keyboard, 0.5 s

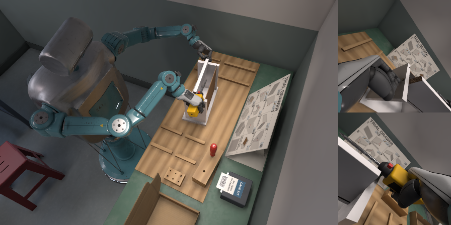R 28 942 572, 11 98 -14, 86 -16 -48, 0, tips 18 54 99, 24 49 111, 5 41 99. L 102 954 886, -4 15 -99, -88 -48 -4, 0, tips 21 -44 80, 17 -46 124, 6 -44 75. Base. Camera 1172, -9 85 52, 99 11 0

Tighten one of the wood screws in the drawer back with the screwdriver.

R> d3 f6 s1
